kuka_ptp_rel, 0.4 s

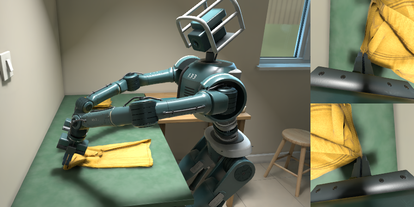R joints 79 10 -94 53 75 -58 -45, 656 -43 23, 36 14 -92, 93 1 37, 2. L joints 89 19 -111 64 86 -49 -41, 647 103 27, 38 -13 -92, -92 0 -38, 3. Torso joints 314. Base. Camera 436 1079 616, -15 -93 -33, -99 15 3

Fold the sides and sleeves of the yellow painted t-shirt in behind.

R: PTP_REL {A1 -0.34, A2 -1.21, A3 0.09, A4 -2.54, A5 0.20, A6 0.16, A7 -1.45}
R: GRIP(16.4)
L: PTP_REL {A1 -0.68, A2 -0.34, A3 0.42, A4 -1.62, A5 0.58, A6 0.14, A7 -1.56}
L: GRIP(17.0)
